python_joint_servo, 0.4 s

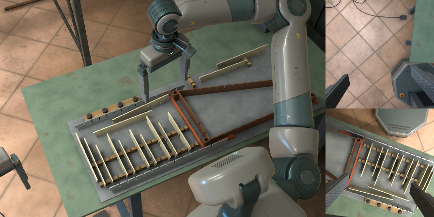R joints 126 37 -95 108 -57 97 -108, 495 -160 317, 0 0 -100, 0 100 0, 128. L joints 129 61 -109 112 -67 97 -130, 504 368 237, 0 0 -100, 0 -100 0, 128. Torso joints 630. Base. Camera -148 342 1257, 49 -38 -79, -61 -79 0
right.servo_j([2.204, 0.646, -1.657, 1.889, -1.000, 1.695, -1.884])
right.gripper.move(0.128)
left.servo_j([2.246, 1.057, -1.909, 1.953, -1.178, 1.692, -2.276])
left.gripper.move(0.128)
torso.move(0.630)
base.move(0.000, 0.000, 0.000)

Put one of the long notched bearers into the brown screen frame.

right.servo_j([2.201, 0.652, -1.657, 1.890, -1.001, 1.694, -1.888])
left.servo_j([2.245, 1.050, -1.908, 1.951, -1.177, 1.691, -2.273])
base.move(-0.007, 0.019, 0.006)
